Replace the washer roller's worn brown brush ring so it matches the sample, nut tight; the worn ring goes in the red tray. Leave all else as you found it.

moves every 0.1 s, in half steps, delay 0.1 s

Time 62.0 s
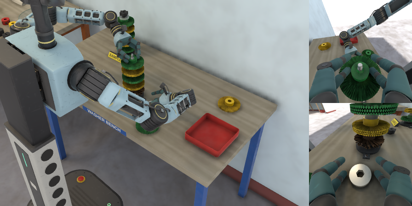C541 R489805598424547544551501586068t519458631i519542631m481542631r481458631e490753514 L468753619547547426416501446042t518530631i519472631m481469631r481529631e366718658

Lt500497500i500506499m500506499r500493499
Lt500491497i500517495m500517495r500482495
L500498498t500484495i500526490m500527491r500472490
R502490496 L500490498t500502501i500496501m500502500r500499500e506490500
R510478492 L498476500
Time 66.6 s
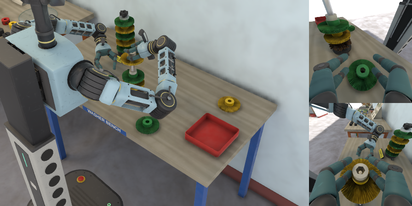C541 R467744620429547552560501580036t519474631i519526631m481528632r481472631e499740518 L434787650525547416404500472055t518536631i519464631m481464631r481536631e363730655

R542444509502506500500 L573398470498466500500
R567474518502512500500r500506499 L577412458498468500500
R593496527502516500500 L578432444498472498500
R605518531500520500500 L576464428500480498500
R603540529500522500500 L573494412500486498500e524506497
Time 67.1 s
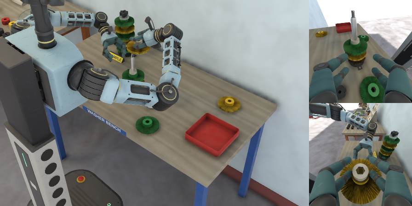C541 R477733624432547556564500577039t519472631i519528631m481528631r481472631e501734522 L449768644542547423413500452055t518536631i519464631m481464631r481536631e357724657

R587564525500524498500 L565516406e538510495
R566584516502522498500m500494499 L557528410
R546598509502522498500e490530488 L546530421
R530604507500520498500e487534484 L538528433
R524606505500520500500e484536486 L530524447
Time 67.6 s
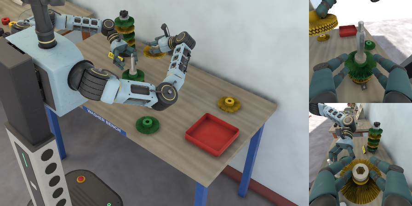C541 R495746629441547566574500567039t519472631i519528631m481528631r481472631e499736523 L463770627547547426416500446055t518536631i519464631m481464631r481536631e363726656

R520608505500518500500e482536491 L521518461
R520608505500518500500 L513512474t500495500i500505500m500510500r500495500
R518608505500518498500r500506499
R516606502500518498500 Lt500495500i500505500m500505500r500495500
R514606502500516498500 Lt500495500i500505500m500504500r500495500
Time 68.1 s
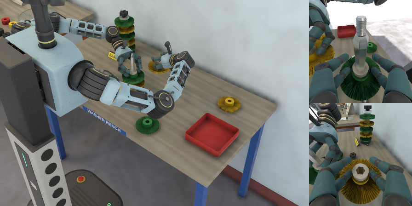C541 R500769631450546573583500556039t519472631i519528631m481528631r481472631e496744521 L468774619547547426416500446049t518533631i519467631m481470631r481533631e368728655

R512606502500512500500 Lt500495500i500505500r500495500
R510606502498510500500 Li500505500r500495500
R504598500 Lt500493498i500511498m500512497r500489498
R500584498m500493499 Lt500486496i500522493m500524492r500477493
R498564498 Lt501500500i500500501m500502500r500498500
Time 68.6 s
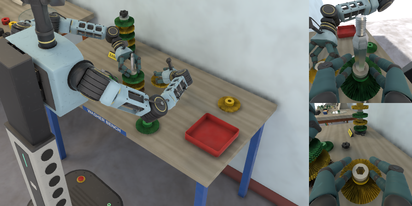C541 R503792632457547577587500549039t519472631i519528631m481528631r481472631e489751524 L468774619547547426416500446035t518526631i519474631m481473631r481528631e368728655

R498544498 Li500494501r500498500
R498526498t500492500i500508500m500503500r500497500 Li500489503m500501500
R498512498m500505500r500495500 Lt500503501r500496500
R500504500500502500500t500493500m500506500r500494500
Ri500504500m500506500r500494500 Lm500503499r500495499
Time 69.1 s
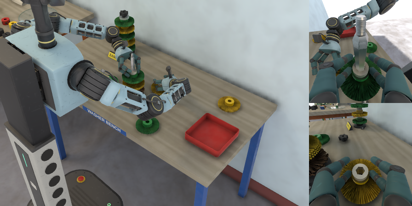C541 R503802632457547577587500548051t519466631i519533631m481530631r481469631e486753528 L468774619547547426416500446034t519526631i519475631m481472632r481528632e368728655

Lm500504499r500495499
R498498498m500503500 Lr500495499
Lm500505499r500495499
Lr500494499
R498496498 L498496498
R500490494 L498488498m500506499
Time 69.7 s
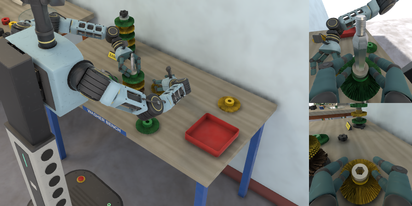C541 R503802632458547577588500548056t519464631i519536631m481535631r481465631e486753528 L468774619547547426416500446035t519526631i519475631m481472631r481527631e368728655

R504478488 L498472498r500494499
R509458476 L498444498r500493499
R511440462500496500500e527486453 L498416498m500507499
R504424446500488500500e534480439 L500388498r500493498
R490418432500478500500 L500370498t500502500i500498500m500506498r500495498
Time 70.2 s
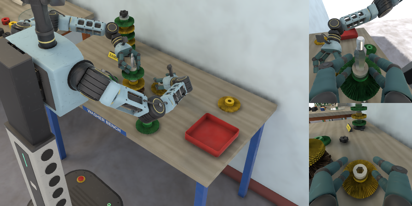C541 R504796629458547577588500548056t519464631i519536631m481535631r481465631e489752523 L468766619548547426416500446035t519526631i519475631m481472631r481527632e366725656

R474422421500468500500 L498362498e496438512
R460430419502460500500 L496364496
R450436420502456500500 L488386494
R442444426502456500500 L472412491
R434458446500460502500 L445450482498502500500
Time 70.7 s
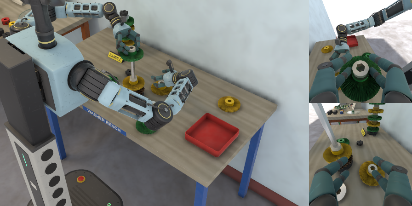C541 R499781614442547567576500565056t519464631i519536631m481535631r481464631e495748509 L468739618548547426416500446038t519527631i519473631m481473631r481528631e365713659

R423476472500466502500 L417478475
R414498507500476502500 L393508467498504500500m500506499
R407516535 L383530464e394502495
R410528551500494500500 L395558467500506500500
R420530554e481518539 L415580473
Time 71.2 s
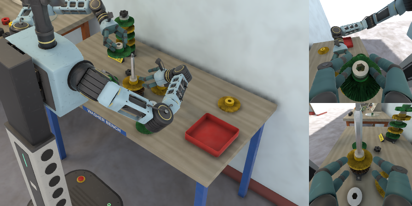C541 R483777609429547553560500580056t519464631i519536631m481535631r481464631e494748508 L451735613547547425415500447039t519528631i519473631m481473631r481528631e349711659

R432528548 L443598480m500506500r500494500
R447524540 L460608485500504502500
R459518529 L470612489500504502500
R469514519t500506500i500494500m500495500r500505500 L474614489500504502500
R482508509t500510500i500490500 L474612491500504500500
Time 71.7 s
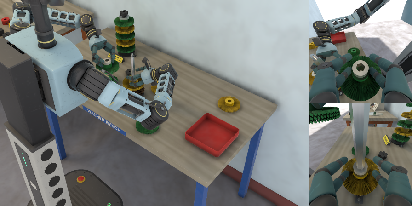C541 R469783619429547552559500581056t519464631i519536631m481535631r481464631e490752516 L439754609545547424414500449039t519528631i519473631m481473632r481528632e338716657

Rt500505500i500495500m500495500r500505500 L476614491
R498500500t500505500i500495500m500495500r500505500 L476612491502502500500
Ri500496500m500495500r500505500 L480614491502502500500m500505498r500494498
Rt500501500i500498500m500499500r500501500 L484614494e520542493
Rt500507498i500488497m500489498r500511498 L488612496e526542493
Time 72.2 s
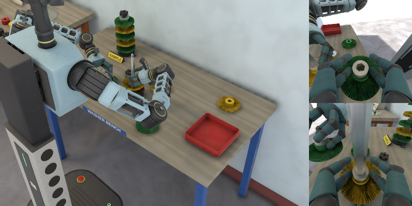C541 R467784620429547552559500581039t519473631i519528631m481529631r481471631e489753517 L434779607544546423413500451039t519528631i519473631m481473632r481527632e339725655

Rt500514496i500479493m500479494r500522494 L492600498
Rt500517494i500475490m500474491r500527491 L496582498502500502500m500506499r500495499
Rt500495502i500507502m500498500r500502500 L498560498
Rr500502500 L500540498t500506500i500494500m500500499r500501499
Rt500488504i500519506 L498522498502500500500t500509500i500491500m500496500r500506499
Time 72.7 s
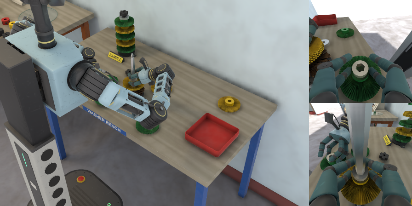C541 R467784620429547552559500581007t519486627i519510626m481527631r481473631e490753517 L432799607543546422412500452039t519528631i519473631m481472631r481527631e343734653

Ri500509502r500504500 Lm500494500r500507499
Lt500504500m500494500r500507500
Rm500496500r500505500 Lm500495500
Ri500499500r500505499 Lr500503501
Rm500495500r500506499
